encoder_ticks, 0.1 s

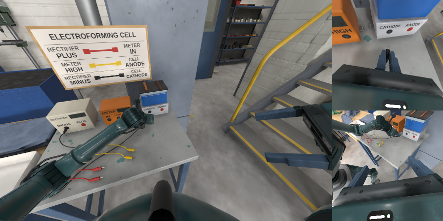R joints -5 52 50 142 -61 90 -21, 275 -241 281, 37 77 -52, 92 -40 7, 110. L joints 42 25 -51 107 -164 81 48, 560 94 67, 71 -8 -70, -12 -99 -1, 11. Torso joints 409. Base. Camera 115 -2 488, 77 -2 -63, -3 -100 0
1991,2635,2616,3665,1358,3075,1813,110,2523,2334,1467,3261,178,2967,2589,11,409,0,0,2048

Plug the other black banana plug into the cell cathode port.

1993,2638,2616,3664,1360,3075,1814,110,2642,2324,1315,3203,182,3002,2790,0,407,0,0,2048
